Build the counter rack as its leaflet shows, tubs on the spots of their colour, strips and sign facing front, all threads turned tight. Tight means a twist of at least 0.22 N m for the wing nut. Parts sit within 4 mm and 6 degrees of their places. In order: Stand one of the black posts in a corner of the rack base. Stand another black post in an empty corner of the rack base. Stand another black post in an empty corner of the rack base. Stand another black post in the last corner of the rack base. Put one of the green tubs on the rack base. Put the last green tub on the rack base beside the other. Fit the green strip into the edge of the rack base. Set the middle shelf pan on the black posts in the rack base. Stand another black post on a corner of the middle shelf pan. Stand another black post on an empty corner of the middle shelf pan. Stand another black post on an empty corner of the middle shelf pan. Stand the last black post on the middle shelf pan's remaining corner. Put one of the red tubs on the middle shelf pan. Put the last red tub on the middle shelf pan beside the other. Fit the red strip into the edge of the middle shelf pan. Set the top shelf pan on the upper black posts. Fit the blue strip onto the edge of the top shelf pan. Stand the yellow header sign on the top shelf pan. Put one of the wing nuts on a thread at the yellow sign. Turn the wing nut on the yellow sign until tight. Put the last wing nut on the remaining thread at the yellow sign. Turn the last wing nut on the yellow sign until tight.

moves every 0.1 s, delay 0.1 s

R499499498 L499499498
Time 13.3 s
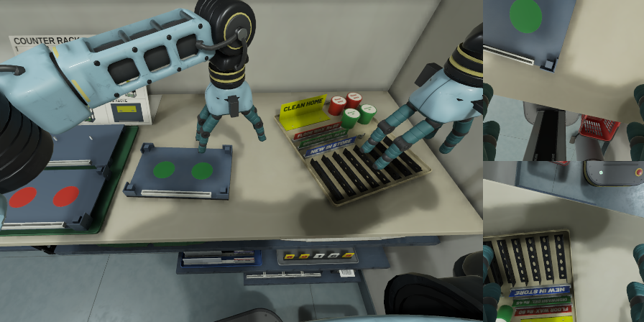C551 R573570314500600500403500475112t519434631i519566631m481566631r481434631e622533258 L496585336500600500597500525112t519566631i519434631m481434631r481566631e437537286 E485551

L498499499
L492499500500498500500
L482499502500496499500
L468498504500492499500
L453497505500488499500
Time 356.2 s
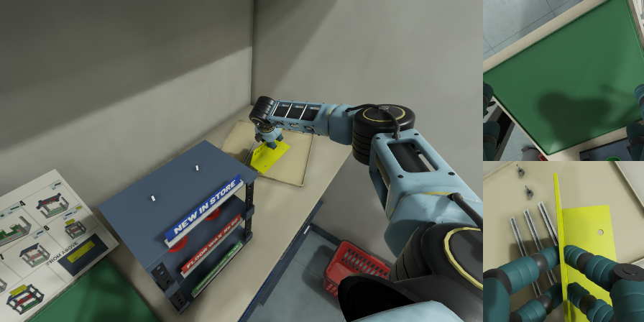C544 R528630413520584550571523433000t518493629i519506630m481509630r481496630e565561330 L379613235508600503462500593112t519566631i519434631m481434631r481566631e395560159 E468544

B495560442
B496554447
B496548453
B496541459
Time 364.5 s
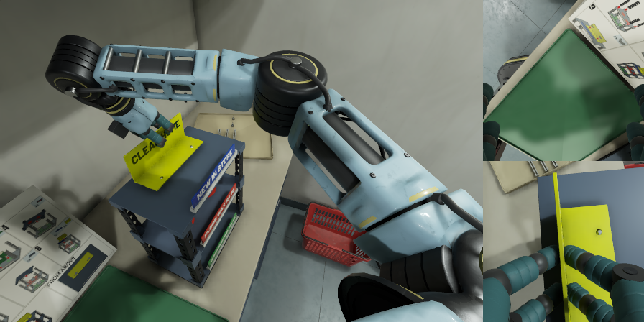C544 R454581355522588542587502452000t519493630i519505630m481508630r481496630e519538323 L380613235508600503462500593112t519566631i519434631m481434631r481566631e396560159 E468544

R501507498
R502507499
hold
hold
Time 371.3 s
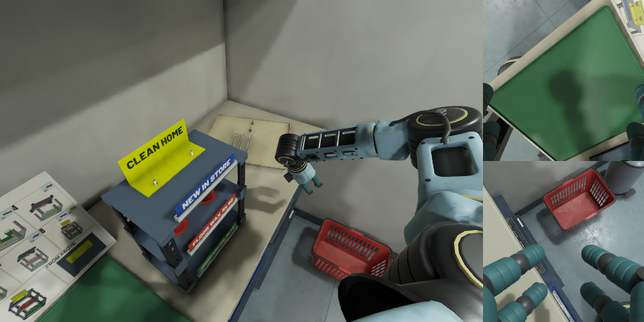C544 R558645373545586522544500410029t519477631i519523631m481523631r481478631e586558319 L379613235508600504462500593112t519566631i519434631m481434631r481566631e392560161 E468544

B497438560
B497434563
B498431565
B498430567
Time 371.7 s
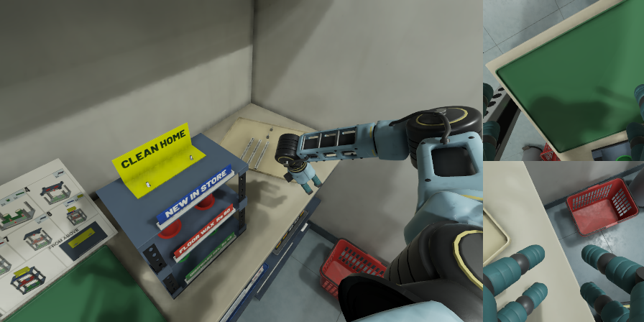C544 R558645373545586522544500410029t519477631i519523631m481523631r481478631e585558319 L379613235508600504462500593112t519566631i519434631m481434631r481566631e391560161 E468544

B498428569
B498427570
B498427570
B498428569
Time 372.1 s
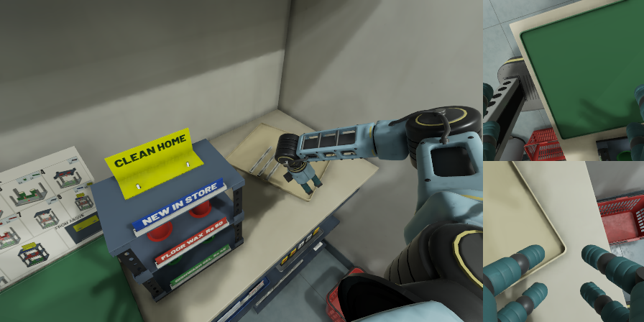C544 R558645373545586522544500410029t519477631i519523631m481523631r481478631e585558318 L379613235508600504462500593112t519566631i519434631m481434631r481566631e390560161 E468544

B497429568
B497431566
B498433564
B498436561
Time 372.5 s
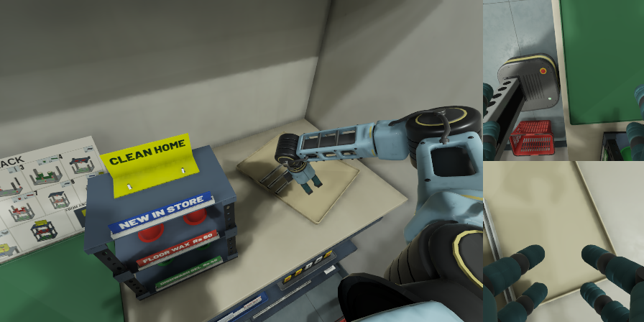C544 R558645373545586522544500410029t519477631i519523631m481523631r481478631e584558319 L379613235508600504462500593112t519566631i519434631m481434631r481566631e390560161 E468544

B498439558
B497444554
B497448549
B497454544
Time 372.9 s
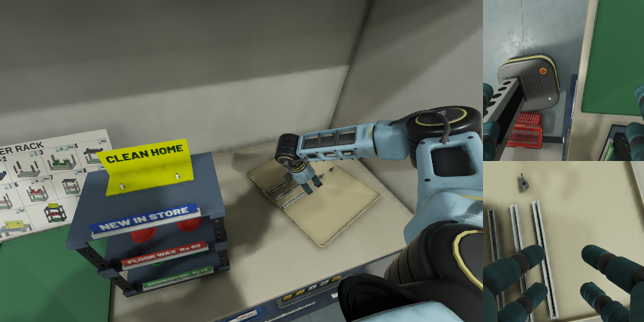C544 R558645373545587522544500410029t519477631i519523631m481523631r481478631e585558321 L379613235508600503462500593112t519566631i519434631m481434631r481566631e394560159 E468544

B498459540
B498465534
B498470528
B498477522
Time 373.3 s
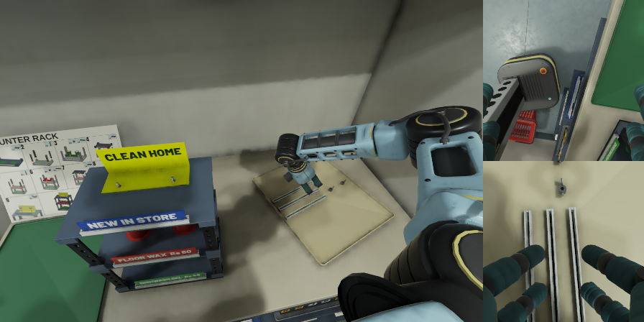C544 R558645373545586522544500410029t519477631i519523631m481523631r481478631e585558320 L379613235508600503462500593112t519566631i519434631m481434631r481566631e392560159 E468544

B499484516
B499491509
hold
hold
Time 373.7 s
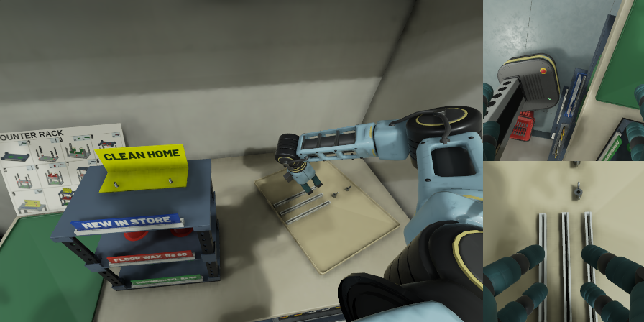C544 R558645373545587522544500410029t519477631i519523631m481523631r481478631e585558321 L379613235508600503463500593112t519566631i519434631m481434631r481566631e394560159 E468544

hold
hold
hold
hold
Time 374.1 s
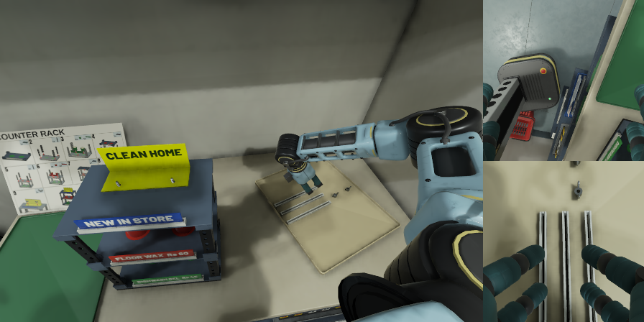C544 R558645373545586522544500410029t519477631i519523631m481523631r481478631e586558322 L379613235508600503462500593112t519566631i519434631m481434631r481566631e395560159 E468544

R507502501t500504500i500496500m500496500r500504500
R514505502
R527510506t500504500
R541516509t499500500i500499500m500499500r500501500
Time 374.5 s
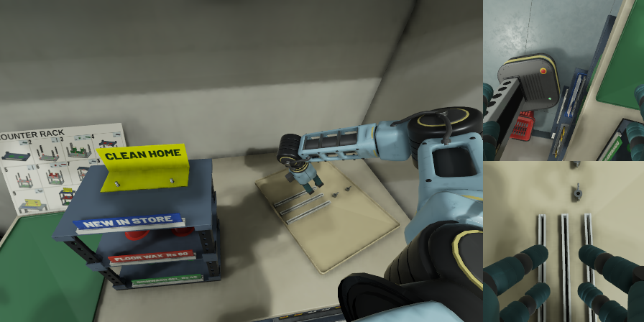C544 R560646374545586522544500410023t519480631i519520631m481520631r481481631e586558321 L379613235508600503462500593112t519566631i519434631m481434631r481566631e395560159 E468544

R556522513t500505499i500492498m500492498r500508498
R566527516t500502500i500498500m500498500r500502500
R567527516t500505499i500493498m500493498r500507498
R562524515t500499501i500502501m500502501r500498501
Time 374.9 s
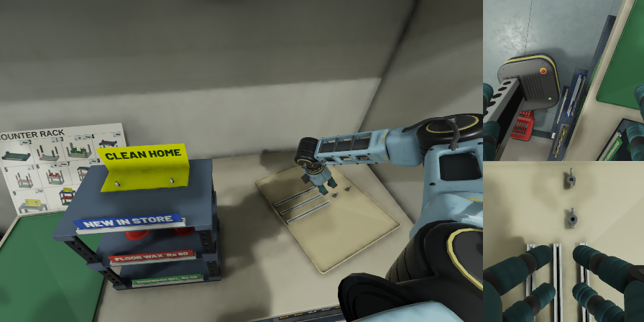C544 R576653378545587522544500410016t519484630i519515630m481516630r481485630e590559318 L379613235508600504462500593112t519566631i519434631m481434631r481566631e395560159 E468544

R549518511m500502501
R535513508
R521507504
hold
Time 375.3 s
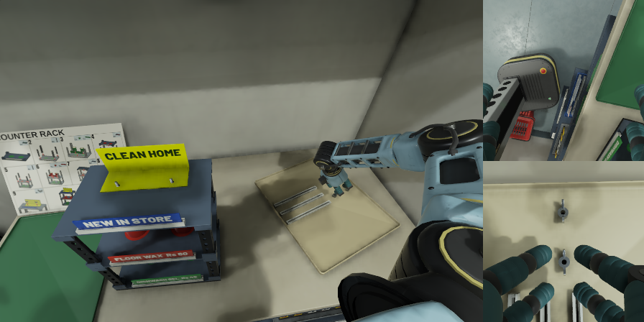C544 R591659381545587522544499410018t519483631i519517631m481517631r481484631e591561317 L379613235508600503462500593112t519566631i519434631m481434631r481566631e395560159 E468544

hold
hold
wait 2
R501502500
R501506500500499501500
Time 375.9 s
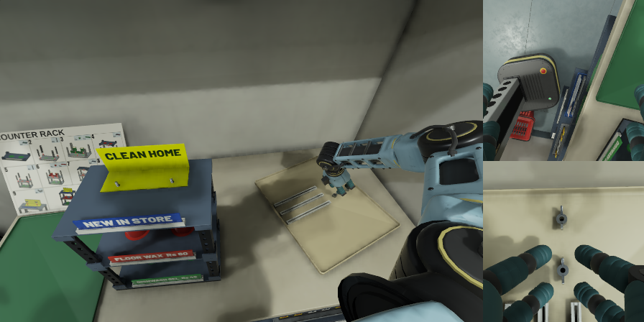C544 R592659382545586522544500410018t519483631i519517631m481517631r481483631e592562317 L379613235508600503462500593112t519566631i519434631m481434631r481566631e395560159 E468544

R502512501
R502518502500498501500
R503523502
R502525501500498500500
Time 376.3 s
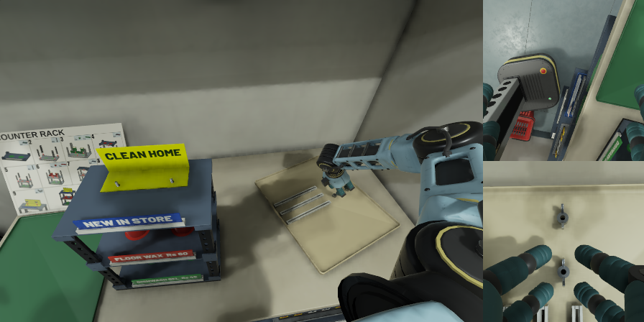C544 R593662382544587522545500411018t519483631i519517631m481517631r481483631e590563318 L379613235508600503463500593112t519566631i519434631m481434631r481566631e395560159 E468544

R501521500
R501515500e488508507
R501509499
R500504499
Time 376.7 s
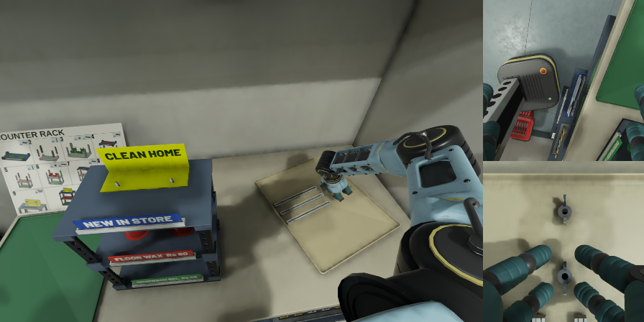C544 R593669383544587523546500411018t519483631i519517631m481517631r481483631e586566319 L379613235508600503462500593112t519566631i519434631m481434631r481566631e395560159 E468544

hold
hold
hold
Rm500488497r500513496
Rm500487495r500513495
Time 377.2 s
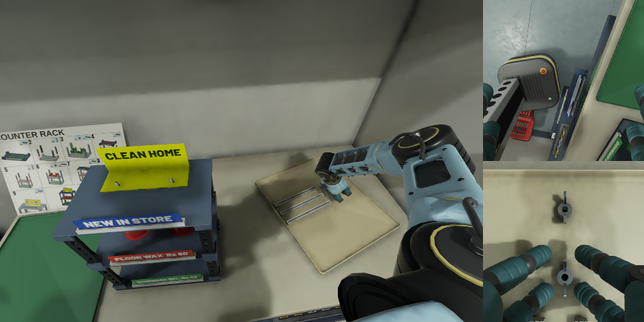C544 R593670383544587523547500412018t519483631i519517631m481517631r481483631e585567320 L379613235508600503462500593112t519566631i519434631m481434631r481566631e395560159 E468544

Rm500487495r500513495
Rm500487494r500512494
Rm500488494r500512494
hold
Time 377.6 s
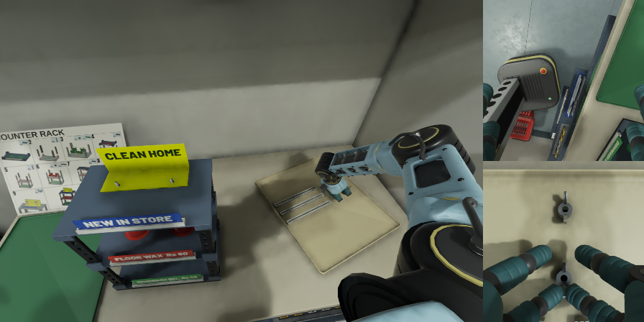C544 R593670383544587523547500412018t519483631i519517631m481508628r481493628e585567320 L379613235508600503462500593112t519566631i519434631m481434631r481566631e395560159 E468544

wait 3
R500492499
R499484498
R492470495501499500500
R483459490500498500500
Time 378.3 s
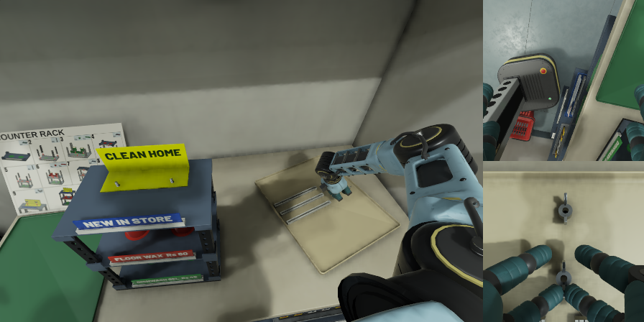C544 R593668383544587523547500412018t519483631i519517631m481507628r481493627e588565319 L379613235508600503462500593112t519566631i519434631m481434631r481566631e395560159 E468544

R468451483500496500500
R455448476500494500500
R444447471500493500500
R440447469500493500500
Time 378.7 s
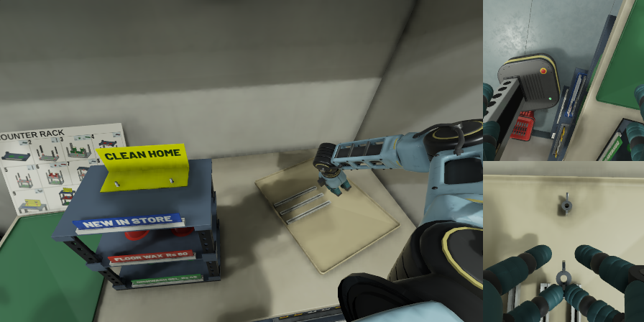C544 R585656379543587525550500413018t519483631i519517631m481507628r481493627e594560315 L379613235508600503463500593112t519566631i519434631m481434631r481566631e395560159 E468544

R438447468500493500500
R438447467499492500500
R437447467499492500500
R437447467499492500500
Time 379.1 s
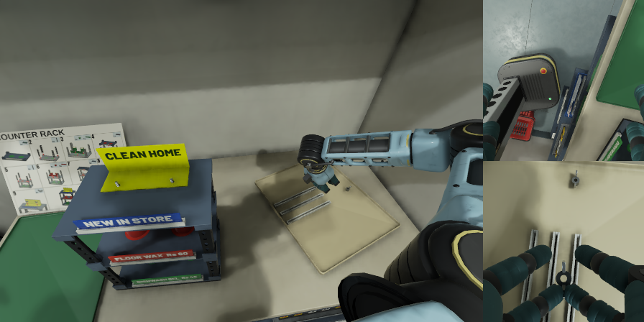C544 R567640370541587529556501417018t519483631i519517631m481507628r481493627e598557312 L379613235508600503462500593112t519566631i519434631m481434631r481566631e395560159 E468544

R437447467499492499500e484489516
R437448467499492499500e478487521
R437448467499492499500e471485523
R437448467499492500500e465484525
